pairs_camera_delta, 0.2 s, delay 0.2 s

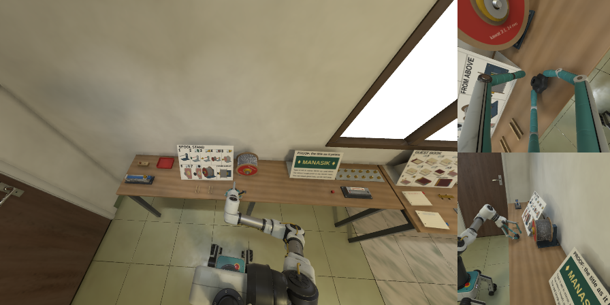R 41 272 1160, 8 -9 99, -9 99 10, 47, tips 0 -28 200, 26 16 200, -27 16 200. Base. Camera 1905, 0 -61 -79

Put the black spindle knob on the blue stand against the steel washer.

position x=-1 y=+4 z=-3 rotation rx=-21.0 ry=-2.4 rz=+0.2 grip=-16 thumb thumb_x=+0 thumb_y=-1 thumb_z=+0 index index_x=-9 index_y=-4 index_z=-2 middle middle_x=+11 middle_y=-4 middle_z=-2
